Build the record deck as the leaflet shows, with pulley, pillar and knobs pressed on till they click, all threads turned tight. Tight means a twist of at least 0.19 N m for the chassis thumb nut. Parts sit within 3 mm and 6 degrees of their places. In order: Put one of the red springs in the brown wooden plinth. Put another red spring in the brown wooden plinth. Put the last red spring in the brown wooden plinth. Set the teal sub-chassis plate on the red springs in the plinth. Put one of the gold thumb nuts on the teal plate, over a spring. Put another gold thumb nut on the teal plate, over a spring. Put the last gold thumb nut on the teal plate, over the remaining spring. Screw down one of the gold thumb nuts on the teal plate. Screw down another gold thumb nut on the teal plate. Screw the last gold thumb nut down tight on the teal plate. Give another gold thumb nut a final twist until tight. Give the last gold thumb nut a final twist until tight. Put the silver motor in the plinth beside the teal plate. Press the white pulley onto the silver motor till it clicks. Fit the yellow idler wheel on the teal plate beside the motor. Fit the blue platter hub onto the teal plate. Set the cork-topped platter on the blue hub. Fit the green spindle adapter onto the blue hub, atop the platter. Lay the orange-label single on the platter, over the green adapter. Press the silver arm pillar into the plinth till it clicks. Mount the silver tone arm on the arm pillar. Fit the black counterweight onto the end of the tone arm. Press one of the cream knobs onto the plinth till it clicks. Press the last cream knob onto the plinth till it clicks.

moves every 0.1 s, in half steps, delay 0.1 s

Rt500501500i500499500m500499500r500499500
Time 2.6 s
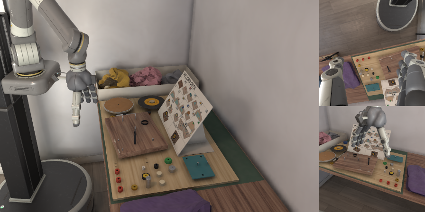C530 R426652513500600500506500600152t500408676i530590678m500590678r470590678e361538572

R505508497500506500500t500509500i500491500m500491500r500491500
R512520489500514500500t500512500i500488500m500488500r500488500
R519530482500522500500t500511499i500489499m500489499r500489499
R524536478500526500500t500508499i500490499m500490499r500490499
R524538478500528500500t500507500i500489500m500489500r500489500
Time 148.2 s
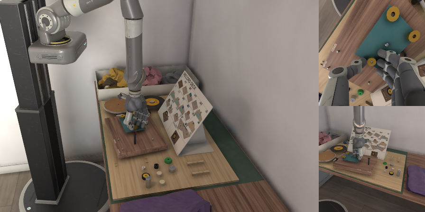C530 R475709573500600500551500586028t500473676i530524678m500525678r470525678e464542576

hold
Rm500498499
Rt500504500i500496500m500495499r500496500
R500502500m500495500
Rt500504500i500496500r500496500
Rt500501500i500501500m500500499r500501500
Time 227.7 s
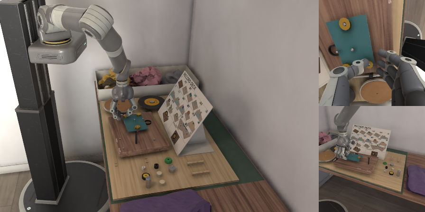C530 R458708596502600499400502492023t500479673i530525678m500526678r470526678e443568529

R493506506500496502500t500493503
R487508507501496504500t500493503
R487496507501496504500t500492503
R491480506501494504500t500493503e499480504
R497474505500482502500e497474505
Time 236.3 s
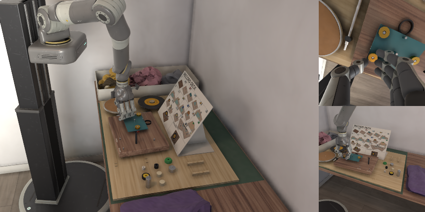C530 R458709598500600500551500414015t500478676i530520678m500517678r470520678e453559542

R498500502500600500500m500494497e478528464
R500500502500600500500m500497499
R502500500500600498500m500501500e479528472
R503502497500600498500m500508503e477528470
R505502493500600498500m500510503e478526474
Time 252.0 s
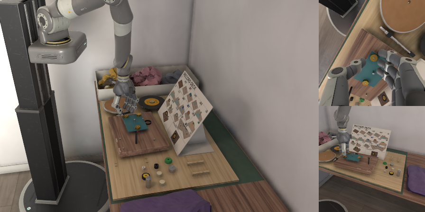C530 R459702598500600500553500585031t500471676i530526678m500526678r470526678e458542560

R500504500500402500500e517484551
R500504498500404500500
R500504498500410500500
R500504500500418500500e518486572
R500502500500430500500e515486577
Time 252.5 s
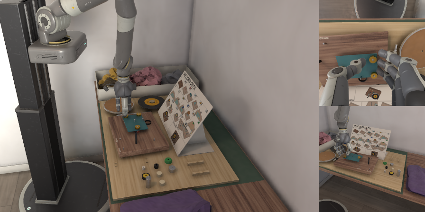C530 R459703598500600501467499595031t500472676i530526678m500526678r470526678e462538576

R500500500498444500500
R500502498498460500500e508496545
R500502498500474500500
R500500500500486500500
R500500500500494500500e501498516
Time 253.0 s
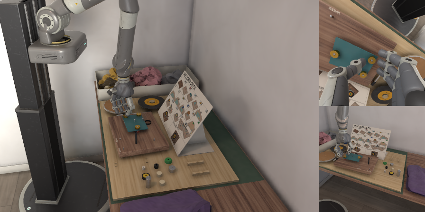C530 R459703598500600500432500573031t500472676i530526678m500526678r470526678e464536586

hold
hold
hold
hold
hold
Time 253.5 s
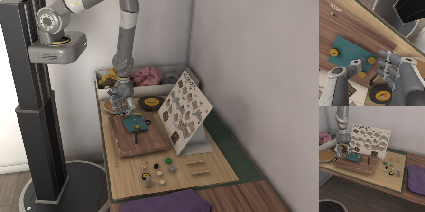C530 R459704598500600500430500572031t500472676i530526678m500526678r470526678e464536588

R505514505t500502500i500498500m500498500r500499500e510512516
R508526508i500499500m500499500
R506528507i500499500m500499500
R502520502t500502500i500499500r500498500
R500510498t500500501r500499500
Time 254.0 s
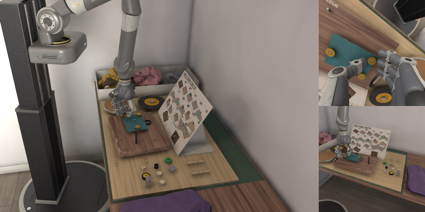C530 R460708599500600500430500572028t500473676i530525678m500525678r470525678e467541590

Rt500500501
R500500502t500499500
hold
Rt500505499i500497500m500497500r500496500
Rt500505500i500496500m500496500
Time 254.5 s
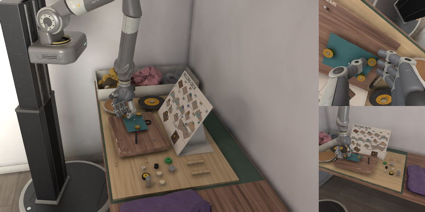C530 R460709599500600500430500572028t500473676i530524678m500525678r470524678e467542590

Rm500496500r500496500
Rt500502500i500499500m500499500r500499500
Rt500504498i500499499m500499499r500499499
Rt500507497i500498499m500497499r500498499
R500500500500506500500
R500500500500544500500i500498500m500496499r500497500
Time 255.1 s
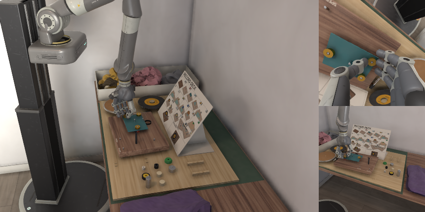C530 R461709599500600500430500572021t500478675i530520677m500522678r470520677e467542589

R498500500500584500500
R498500500500602500500t500504499r500499500
R500502500500604500500t500502500i500501500m500497499r500501500
R502502500500604500500i500501500m500496499r500501500e494512444
R500502500500604500500
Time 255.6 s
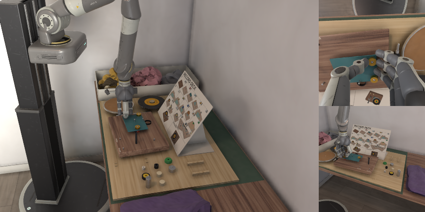C530 R460709599500600500495500600019t500480675i530518677m500522677r470517677e466543583

R500502498502604500500e487518431
R500502498502604500500e482522426
R502504498500604500500e482526426
R502502498500604500500i500499500
R502502498500604500500e479528433
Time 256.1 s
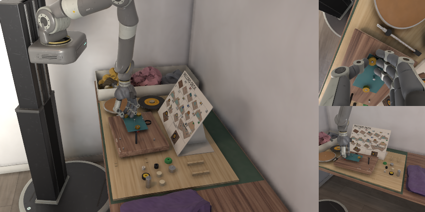C530 R461709599500600500581500559019t500479675i530519677m500522678r470518677e463547565

R500502500502604500500
R500502500502604498500e479528443
R500502500500604498500t500503499e481530449
R500502500500604500500e479532451
R502502500500606500500e478534454
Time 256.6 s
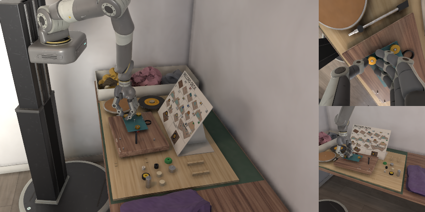C530 R460709599500600500593500464019t500479675i530518677m500522678r470518677e457554550

R504502499500606500500
R504502499500604498500e482528465
R502502500500602498500
R502504498500594498500e483526471
R505504497500560500500
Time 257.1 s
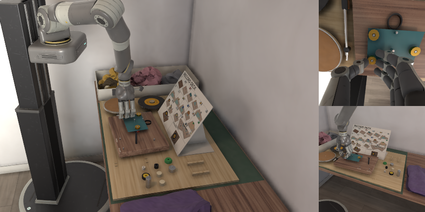C530 R460709599500600500512500401018t500479675i530518677m500520677r470518677e451562539

R505504495500522500500m500498500
hold
R503502495498500498500
hold
hold
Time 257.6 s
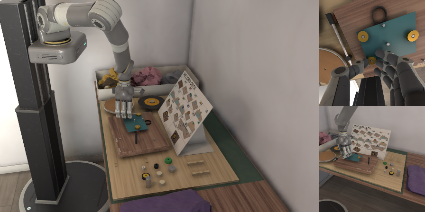C530 R460709599500600500494500400018t500479675i530518677m500520678r470518677e451563538

R500500500500500500500
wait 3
R500500500500500500500
hold
Rr500499500
Rm500497499
